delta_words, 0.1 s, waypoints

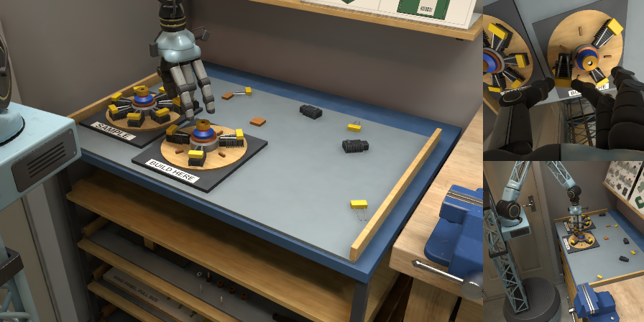R -161 562 1183, 0 100 1, 62 1 -78, 29, tips 0 -29 175, 30 95 177, 0 24 177, -30 95 176. Camera 718, 0 54 84, 100 0 0

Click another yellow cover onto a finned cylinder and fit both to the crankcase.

R left 16 down 4 near 70 tipnear 1 cw 8 close 16t500515495i500500499m500479492r500500500
